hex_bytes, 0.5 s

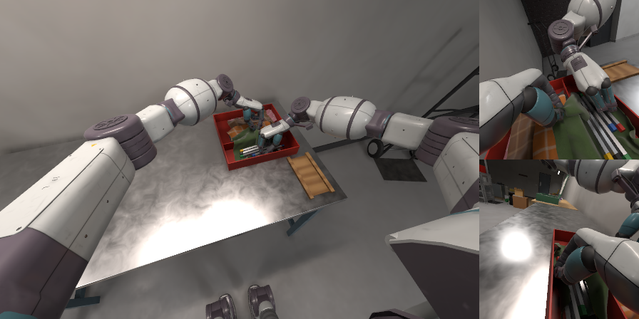R 119 638 490, -18 91 -38, -98 -21 -3, 0, tips 22 51 152, 25 67 153, 9 56 79. L 83 592 620, 22 94 -26, -93 13 -33, 0, tips 20 -48 151, 25 -66 153, 8 -56 79. Base. Head -14 54. Camera 673, 0 81 58, 100 0 0

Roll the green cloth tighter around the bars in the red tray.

8178097D1800800800FFF80D80C7FC800800800800800800800800800800800800FFF800800800800800800800800800800800800800800
